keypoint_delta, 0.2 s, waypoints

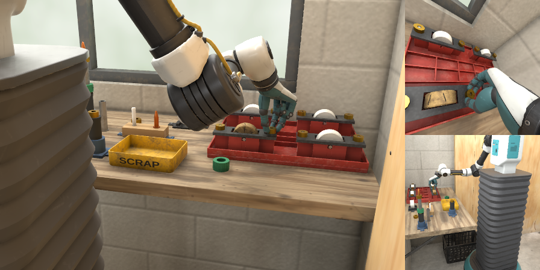R 184 323 975, 0 100 -1, 73 1 69, 18, tips 16 29 124, 24 62 125, 6 62 125, -10 41 58, -21 40 52. Base. Camera 406, 0 34 94, 100 -1 0

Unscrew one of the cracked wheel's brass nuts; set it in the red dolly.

R501500499519500505481500496t499514496i499494498m500493497r500500500l500500499 B500500500
